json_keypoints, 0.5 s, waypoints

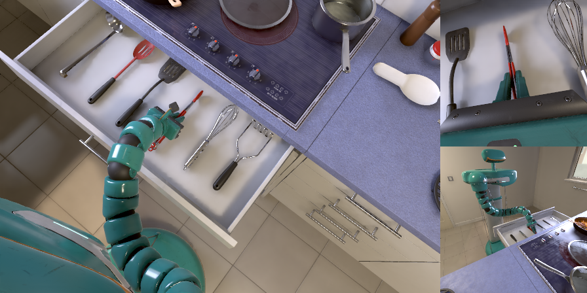R 557 229 23, 68 0 -74, 1 -100 0, 11. Camera 248 -109 1054, 29 15 -94, 61 -79 6
{"arm": {"points": [476.1, 229.1, 111.2, 557.1, 245.1, 22.7, 557.3, 213.8, 22.8]}}

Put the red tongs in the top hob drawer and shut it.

{"arm": {"points": [475.8, 229.5, 111.8, 556.4, 263.6, 23.1, 556.9, 196.1, 23.2]}}
